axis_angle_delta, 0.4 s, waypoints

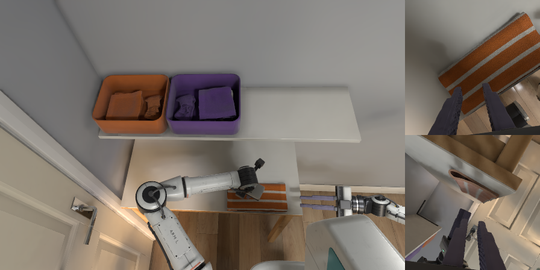R 404 -79 846, 8 98 -19, -93 1 -37, 18. L 431 152 848, 15 0 -99, -45 -89 -7, 37. Base. Camera 61 202 1923, 51 11 -86, 6 -99 -8

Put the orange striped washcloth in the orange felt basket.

right position: 0.0 0.0 0.0
left position: 0.8 -3.2 -1.8; rotation: -0.07 0.27 0.96 15.9; gripper: 4.0
base: 0.0 0.0 0.0
